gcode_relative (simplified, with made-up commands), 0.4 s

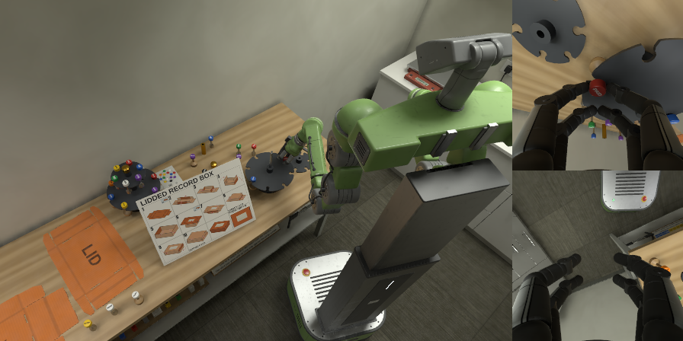R 373 -265 190, 0 0 -100, 0 100 0, 46, tips 18 -31 146, 18 31 147, -18 31 147, -18 -31 147. L 462 238 110, 24 33 -91, -82 58 0, 23, tips 19 20 146, 18 -20 147, -18 -8 143, -18 8 143. Base. Camera -495 647 1324, 59 -18 -79, -24 -97 4

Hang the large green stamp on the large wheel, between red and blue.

T1 G91 G1 X0.0 Y0.0 Z0.0 A0.0 B0.0 C0.0 S46.1
T2 G91 G1 X0.5 Y-5.1 Z12.3 A0.0 B0.0 C0.0 S46.0
T2 M100 (thumb) -1.0 11.0 -0.1
T2 M100 (index) 0.0 -6.7 -0.1
T2 M100 (middle) 0.0 -16.5 2.5
T2 M100 (ring) 0.0 16.1 2.4
